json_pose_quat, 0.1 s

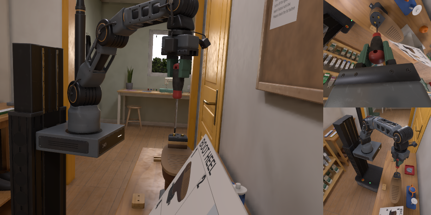R 515 -286 383, 1 -1 -100, 87 -50 1, 31. Base. Camera 637 -1035 390, -21 97 -14, 97 22 5
{"arm": {"position": [0.515, -0.286, 0.383], "rotation": [0.005, 0.866, 0.501, 0.003], "gripper": 0.031}, "base": [0.000, 0.000, 0.000]}

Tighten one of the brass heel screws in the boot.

{"arm": {"position": [0.512, -0.279, 0.383], "rotation": [0.004, 0.776, 0.631, -0.002], "gripper": 0.021}}
